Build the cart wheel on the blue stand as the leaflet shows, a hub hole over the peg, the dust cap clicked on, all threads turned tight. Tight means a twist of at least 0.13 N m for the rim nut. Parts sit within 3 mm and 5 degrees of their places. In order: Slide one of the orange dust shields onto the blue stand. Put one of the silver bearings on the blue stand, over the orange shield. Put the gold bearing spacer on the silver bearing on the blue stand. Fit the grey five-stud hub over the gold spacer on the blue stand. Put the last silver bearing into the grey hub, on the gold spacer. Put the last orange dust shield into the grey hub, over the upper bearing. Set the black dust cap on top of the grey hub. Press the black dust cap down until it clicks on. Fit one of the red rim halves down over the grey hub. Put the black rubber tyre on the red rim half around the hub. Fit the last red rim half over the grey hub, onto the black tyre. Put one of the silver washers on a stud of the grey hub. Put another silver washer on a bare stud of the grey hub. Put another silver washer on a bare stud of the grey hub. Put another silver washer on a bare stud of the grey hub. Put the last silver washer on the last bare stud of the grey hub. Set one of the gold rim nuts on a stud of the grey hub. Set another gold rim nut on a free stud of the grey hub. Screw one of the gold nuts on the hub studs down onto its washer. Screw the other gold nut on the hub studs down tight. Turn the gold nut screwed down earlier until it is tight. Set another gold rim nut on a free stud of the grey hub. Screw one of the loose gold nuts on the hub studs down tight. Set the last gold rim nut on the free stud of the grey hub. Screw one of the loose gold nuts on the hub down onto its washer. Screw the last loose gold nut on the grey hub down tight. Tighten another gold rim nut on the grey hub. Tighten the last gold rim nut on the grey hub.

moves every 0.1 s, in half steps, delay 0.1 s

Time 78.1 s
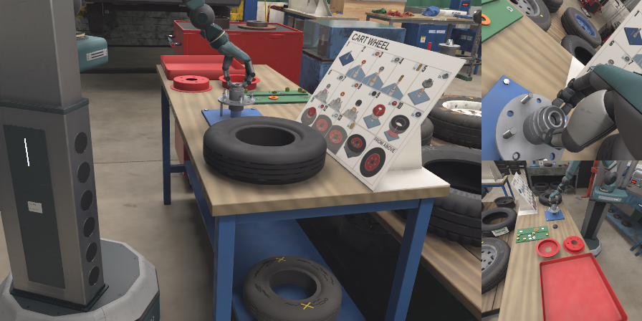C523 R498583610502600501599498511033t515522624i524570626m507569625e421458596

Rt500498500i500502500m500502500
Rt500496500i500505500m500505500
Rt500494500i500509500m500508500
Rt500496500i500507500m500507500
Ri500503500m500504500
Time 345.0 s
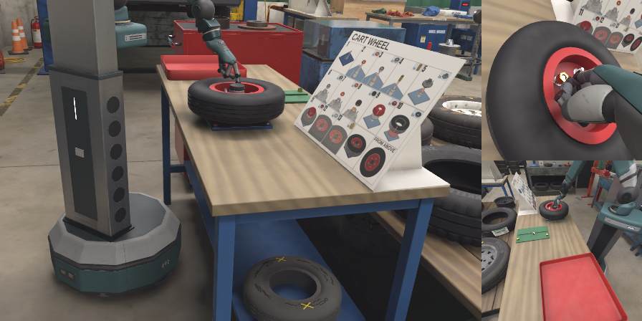C523 R485586628483598511582521447000t533578595i527607622m505540564e424458663

R522502511500494500500i502500500
R524500502
R523500491i501504498
R521500484500502500500i500504499
R511500478i499505498
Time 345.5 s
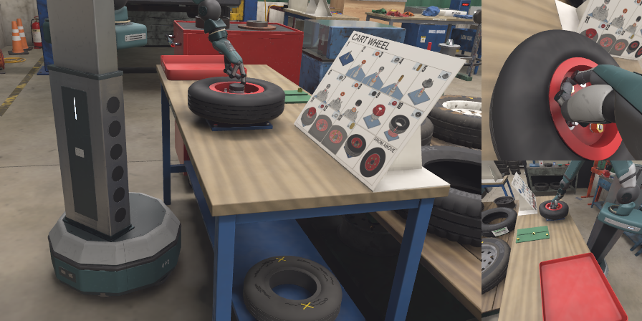C523 R490586628482598511584521449000t533578595i531604623m505540564e427460663

R499500476500504500500i499506498
R488500477500506500500i498506498
R478500482500506500500i497504499
R474500491500506500500
R473500499i496498501
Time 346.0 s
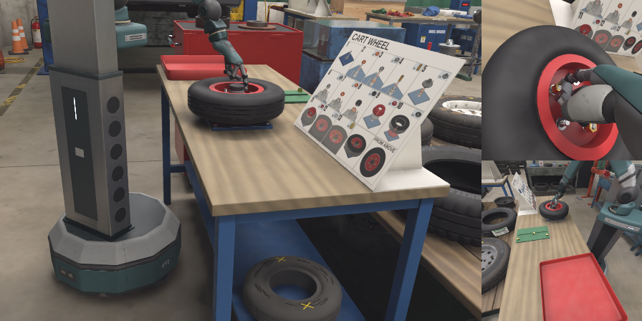C523 R488586624483598511582521446000t533578595i530616619m505540564e426460661

R477500507i497497501
R480500515500500500500i498496502
R488500521500498500500i500495502
R495500522500496500500i500494502
R506502521502494501500i501493503
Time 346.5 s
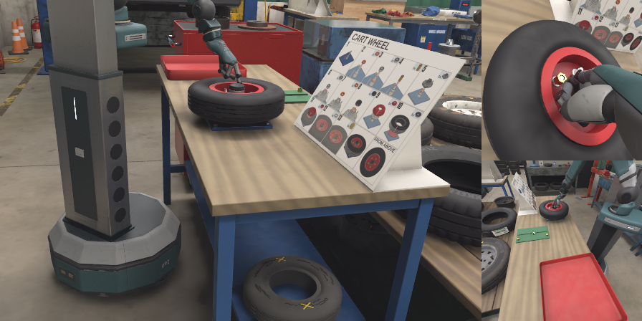C523 R484586627483598511582520446000t533578595i524613620m505540564e424458662

R515502520502494501500i502494502
R523502513500494500500i504497501
R526502506i504501500
R525500495i504502499
R523500485i505505498
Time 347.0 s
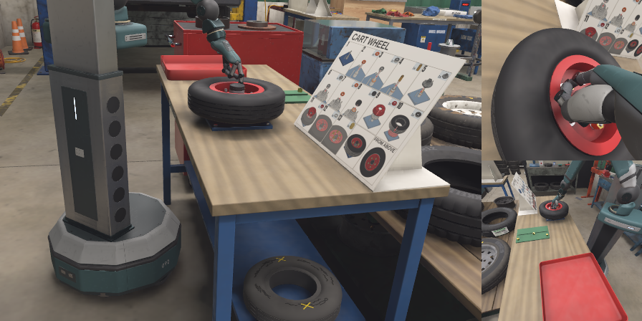C523 R489587629482598511583521449000t533578595i527600624m505540564e426459663

R513500477500502500500i504508497
R500500474500504500500
R488500477500506500500i501508498
R480500481500506500500i497506499
R473500489500506500500i495504499
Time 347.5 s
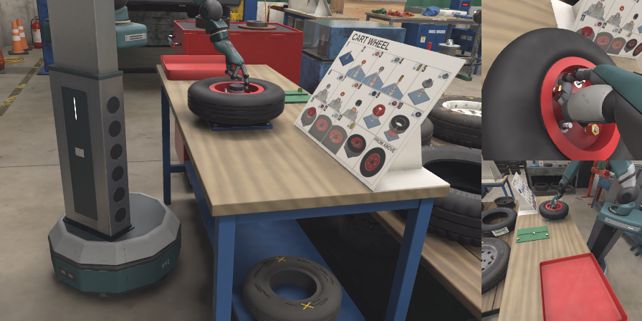C523 R490587625483598511582521447000t533578595i535613620m505540564e426460661

R471500497
R474502507i496499501
R479502514i496495503
R488502518502498501500i497493504
R494502521500496503500i498489505
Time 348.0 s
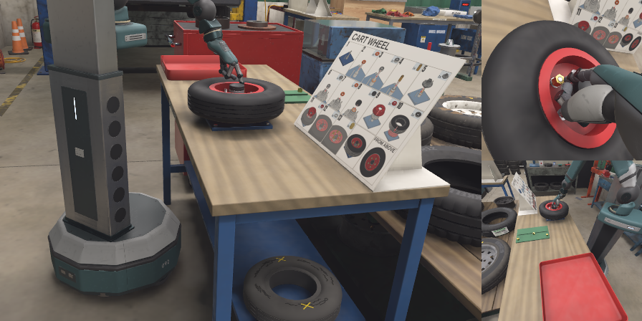C523 R485586626484598511582520446000t533578595i527619618m505540564e424458662

R504504521500494503500
R512506520i501489505
R519506518502494504500
R524506515i506489505
R525506507i509490504
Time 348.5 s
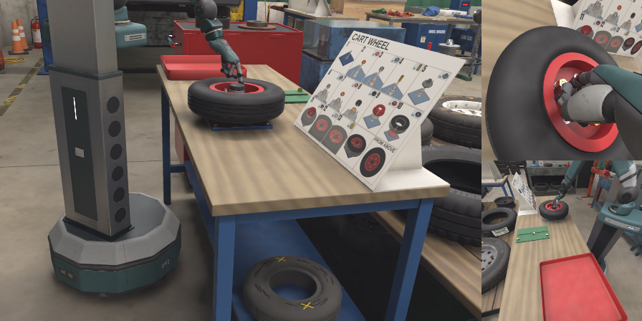C523 R488586628484598510583519448000t533578595i521614620m505540564e425459663

R520508498500498503500i508490503
R509510486502500504500i506493502
R498510483502502504500i506494501
R487510484502504504500i505497500
R479510488502504504500
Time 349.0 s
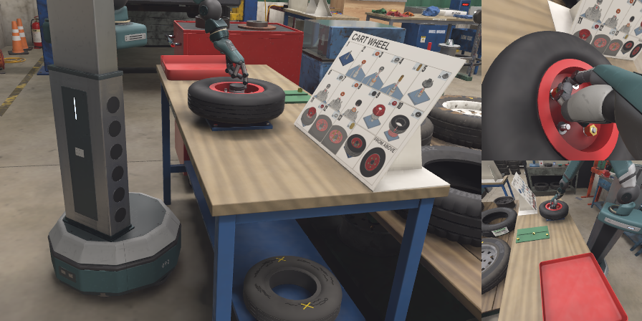C523 R490586625485598510583519447000t533578595i532603623m505540564e426460661

R474510494
R473508499502502504500i498501500
R472508506i496499501
R476508511503500505500i494496502
R483506515503498505500i494496503
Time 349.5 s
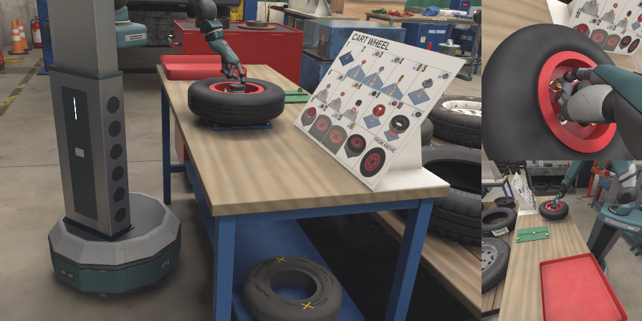C523 R486586626485598510582519446000t533578595i534615619m505540564e424459662

R488506518502496504500
R496506517502496504500i496491504
R506506518502494504500i498487505
R516506513i499485506
R518508507502496504500i501485506
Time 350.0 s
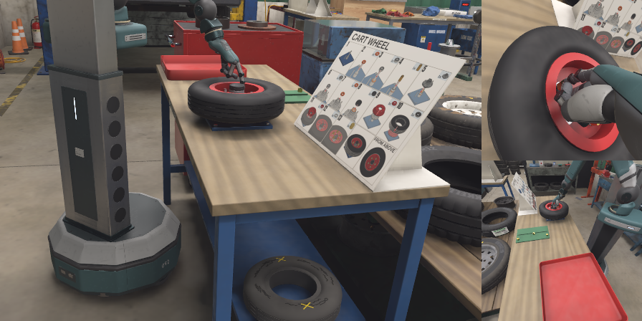C523 R488586628484598510583519448000t533578595i526615619m505540564e425458663

R518508497i501486505
R514510489502500504500i502488504
R505510484
R497510482503502505500i502494502
R485512483503504505500i502499500
